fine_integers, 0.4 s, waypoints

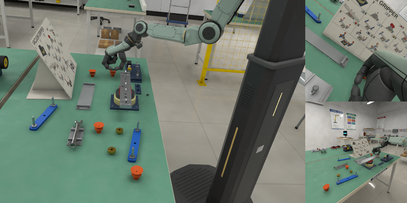R 521 377 868, 2 5 -100, 48 87 5, 1, tips 22 41 129, 25 68 131, 8 54 76, -13 51 67. Base. Camera -645 1004 1432, 69 -54 -48, -56 -82 11
52100,37688,86835,7804,30309,830,97,2232,4092,12880,2470,6760,13070,803,5439,7609,-1341,5084,6725,0,0,0

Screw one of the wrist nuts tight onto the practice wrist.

46027,38967,91832,4119,31162,736,0,2296,4592,12662,2548,6349,12850,805,5400,7629,-1339,5088,6717,4,0,-2
